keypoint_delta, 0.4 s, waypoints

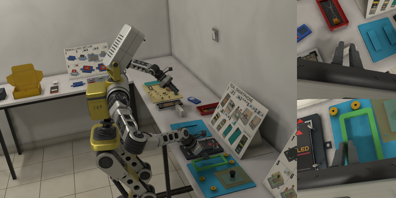R 201 1001 1396, 60 79 14, 23 0 -97, 9. L 100 887 2001, 66 70 -27, -38 0 -93, 14. Base. Camera 1835, -4 42 91, 99 10 0

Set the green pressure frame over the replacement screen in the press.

R493461570503498491498498510 L500500500 B500500500
